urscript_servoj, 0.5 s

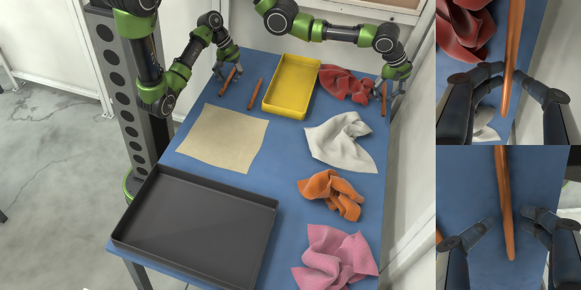R joints -79 -3 118 -40 -102 -116, 216 121 24, 0 0 -100, -100 -3 0, 34, tips 0 -26 145, 12 25 147, -12 25 147. L joints -4 46 51 -6 -58 -171, 794 179 62, 1 0 -100, 100 6 0, 9, tips 0 14 145, 12 -13 146, -12 -13 146. Torso joints 567. Base. Camera 583 -924 892, -24 61 -75, 93 36 0
servoj([-1.3862, -0.0472, 2.0668, -0.6975, -1.7809, -2.0229]) # right
rq_move(186) # right
set_thumb([0.000, -0.026, 0.145]) # right
set_index([0.012, 0.025, 0.147]) # right
set_middle([-0.012, 0.025, 0.147]) # right
servoj([-0.0722, 0.8079, 0.8986, -0.1031, -1.0075, -2.9815]) # left
rq_move(236) # left
set_thumb([0.000, 0.014, 0.145]) # left
set_index([0.012, -0.013, 0.146]) # left
set_middle([-0.012, -0.013, 0.146]) # left
set_torso([0.567])
set_base([0.000, 0.000, 0.0000])

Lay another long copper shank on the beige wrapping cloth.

servoj([-1.3862, -0.0525, 2.0526, -0.6950, -1.7660, -2.0100]) # right
rq_move(185) # right
set_thumb([0.000, -0.027, 0.145]) # right
servoj([-0.0723, 0.8076, 0.9017, -0.1032, -1.0099, -2.9817]) # left
rq_move(255) # left
set_thumb([0.000, -0.004, 0.137]) # left
set_index([0.012, 0.004, 0.138]) # left
set_middle([-0.012, 0.006, 0.137]) # left
set_base([0.000, 0.000, -0.0001])
